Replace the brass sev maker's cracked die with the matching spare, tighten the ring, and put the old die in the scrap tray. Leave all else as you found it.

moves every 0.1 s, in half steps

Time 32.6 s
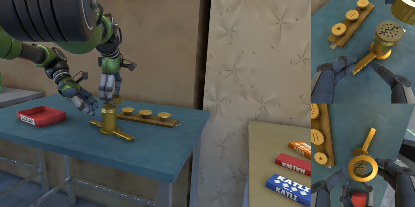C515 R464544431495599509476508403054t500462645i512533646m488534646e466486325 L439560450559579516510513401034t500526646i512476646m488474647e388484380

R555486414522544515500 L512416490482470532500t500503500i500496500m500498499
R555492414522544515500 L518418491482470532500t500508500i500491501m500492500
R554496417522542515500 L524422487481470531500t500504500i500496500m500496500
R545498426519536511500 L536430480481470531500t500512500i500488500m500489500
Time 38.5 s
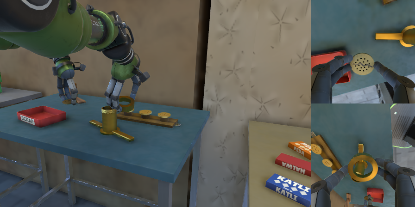C515 R476543412490595529443519420054t500462645i512533646m488534646e465484296 L414554456505600506569501428045t500531645i512469646m488468647e390484381

L355524552501480503500
L357530551499480502500
L366548546499480502500
L382566541499482502500
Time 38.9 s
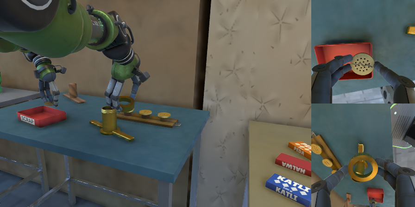C515 R476543412490595529443519420054t500462645i512533646m488534646e465484296 L392559465504600506577501436045t500531645i512469646m488468647e394486390

L414578530501486503500
L449580518501490503500
L475566506
L491548500
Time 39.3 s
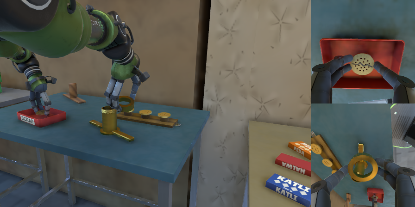C515 R476543413490595529443519420054t500462645i512533646m488534646e465484296 L381571469503600506581501441045t500531645i512470646m488468647e392486399

L496526498
L498512499t500488497i500509498m500511498
Lt500496499i500503499m500504499
Lt500501500i500499500m500499500
